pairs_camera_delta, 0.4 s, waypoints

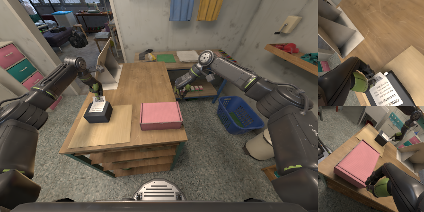R 131 -56 609, 10 65 75, -99 11 3, 0, tips 15 41 124, 24 50 125, 6 50 125, -10 41 60, -21 40 55. L -373 -52 662, 2 93 36, 5 36 -93, 0, tips 15 -39 124, 23 -51 125, 6 -50 125, -10 -40 64, -21 -40 57. Base. Head 0 48. Camera 564, 0 -67 -75

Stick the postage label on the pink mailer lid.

R: position x=+0 y=+0 z=+0 thumb thumb_x=+0 thumb_y=+3 thumb_z=-1 index index_x=-1 index_y=-3 index_z=-1 middle middle_x=+0 middle_y=-2 middle_z=-1 ring ring_x=+0 ring_y=+0 ring_z=+0 little little_x=+0 little_y=+0 little_z=+0 | L: position x=+0 y=-15 z=-36 rotation rx=+0.0 ry=-0.2 rz=-0.1 thumb thumb_x=+1 thumb_y=-13 thumb_z=-5 index index_x=-1 index_y=+4 index_z=-2 middle middle_x=-1 middle_y=+7 middle_z=-4 ring ring_x=+0 ring_y=+0 ring_z=-4 little little_x=+1 little_y=-1 little_z=-2 | base forward=+0 left=+0 turn_left=+0.0
